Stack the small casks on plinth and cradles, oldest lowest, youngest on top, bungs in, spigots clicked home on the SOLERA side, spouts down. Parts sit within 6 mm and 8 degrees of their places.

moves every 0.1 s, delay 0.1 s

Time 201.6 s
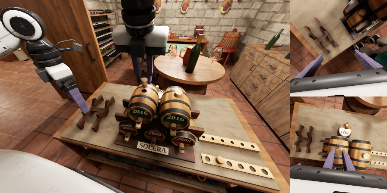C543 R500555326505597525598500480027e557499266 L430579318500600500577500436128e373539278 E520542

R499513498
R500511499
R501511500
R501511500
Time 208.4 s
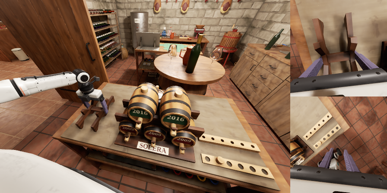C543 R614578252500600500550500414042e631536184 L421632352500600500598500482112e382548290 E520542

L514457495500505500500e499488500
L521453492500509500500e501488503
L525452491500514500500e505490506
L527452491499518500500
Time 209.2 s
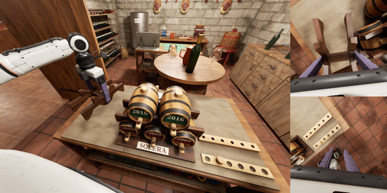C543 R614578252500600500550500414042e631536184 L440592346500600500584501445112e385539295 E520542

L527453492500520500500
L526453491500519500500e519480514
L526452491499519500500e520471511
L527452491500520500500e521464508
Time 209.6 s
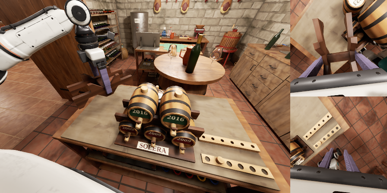C543 R614578252500600500550500414042e631536184 L452571342500600500563500422112e393533301 E520542

R501500500 L528453491500520500500e521462504
L529455490500519500500e523459500
L533460488500519500500e526459498
L541468486500520499500e529460497
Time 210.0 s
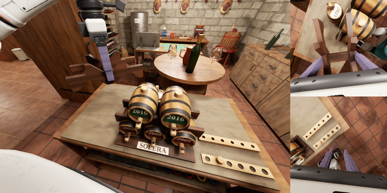C543 R614578252500600500550500414042e631536184 L464551338499600500537500407112e403516304 E520542

L547482485500520499500e531466497
L549495484501519500500e532478501
L550505483501519500500e533490506
L551510482500519499500e535496509
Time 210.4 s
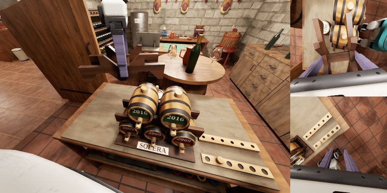C543 R614578252500600500550500414042e631536184 L485545331499600500507500400112e417502303 E520542

L551512483499518499500e536498508
L551512483500515499500e539499507
L546511484500510499500e536500505
L538510487500505500500e531500502
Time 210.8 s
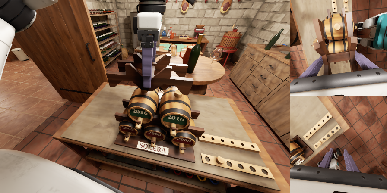C543 R614578252500600500550500414042e631536184 L504550324500600500484500401112e434500307 E520542

L525506492500502499500e521499500
L511502496e508500500
hold
hold
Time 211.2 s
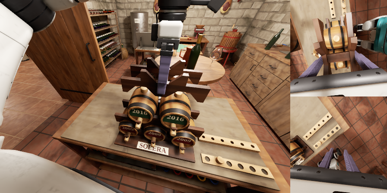C543 R614578252500600500550500414042e631536184 L516553320500600500479500402112e443500307 E520542

hold
L500508500
L500517500
L499523500500500501500
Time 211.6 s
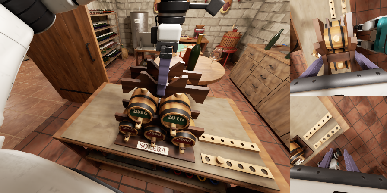C543 R614578252500600500550500414042e631536184 L516556321500600500479500402112e443501308 E520542

L499524500
L500521500
L500516500
L499511500e498502501
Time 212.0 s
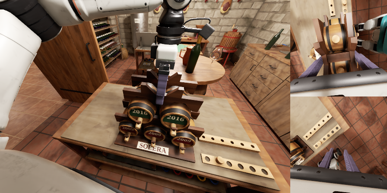C543 R614578252500600500550500414042e631536184 L516566320499600500479500402112e442505310 E520542

L500508500e498500500
L500504500
hold
hold
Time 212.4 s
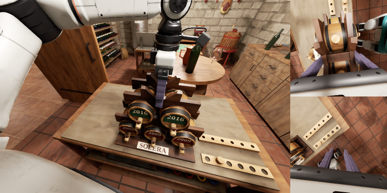C543 R614578252500600500550500414042e631536184 L516569321500600500479500402112e441506311 E520542

L501501500500500500516
hold
hold
hold
L500499500
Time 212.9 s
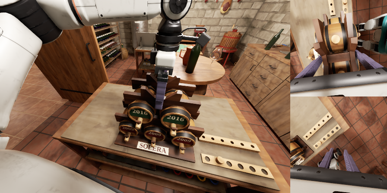C543 R614578252500600500550500414042e631536184 L516569321500600500479500402128e441506311 E520542

L499492499
L500482500
L500469500
L499459501
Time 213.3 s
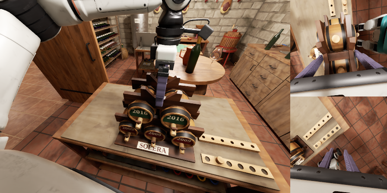C543 R614578252500600500550500414042e631536184 L516564321500600500479500402128e442505310 E520542

L491453507500497500500e500482489
L480454515499491500500e494483489
L468464525497479500500e486490493
L458476533496468501500e481496496
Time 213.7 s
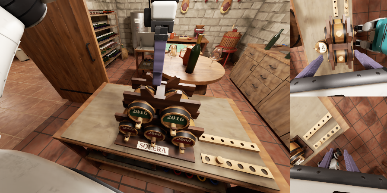C543 R614578252500600500550500414042e631536184 L510544325500600499489499401128e441498306 E520542

L453485537495462502500e481499498
L453492536495460502500e484498497
L455506534495460503500e484500497
L457521533495460504500e483508502
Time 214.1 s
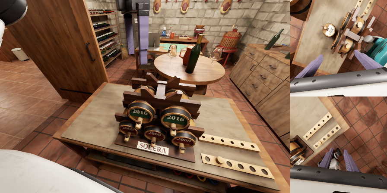C543 R614578252500600500550500414042e631536184 L490538341501600491546491411128e433497305 E520542

L463536529495460505500e483515507
L468546526495461506500e484519508
L470549523495461506500e487520509
L471550522495461506500e489523510
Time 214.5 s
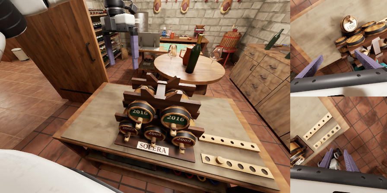C543 R614578252500600500550500414042e631536184 L476552352502599484585490448128e426503307 E520542

L471550522495463507500
L472548522495467507500
L476541519497477505500
L481532514499488503500
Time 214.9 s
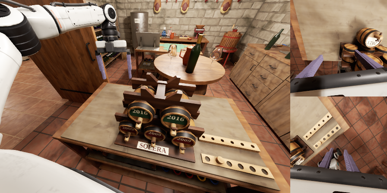C543 R614578252500600500550500414042e631536184 L463574361503597477600497502128e423513312 E520542

L490517507
L497505503
hold
hold
L500500500500500500500 B500500499
